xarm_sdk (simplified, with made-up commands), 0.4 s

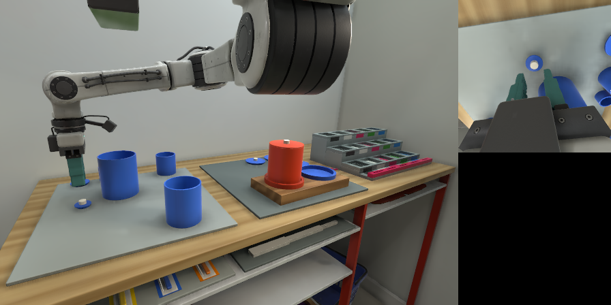R 724 336 87, 0 0 -100, 99 15 0, 32. Base. Camera 58 180 316, 90 -34 -26, -35 -94 2
arm.set_servo_cartesian([724.0, 336.0, 86.9, -179.8, 0.2, 98.5])
arm.set_gripper_position(286)
base.move(0.0, 0.0, 0.0)

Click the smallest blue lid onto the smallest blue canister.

arm.set_servo_cartesian([723.5, 335.9, 62.6, -179.9, 0.1, 98.6])
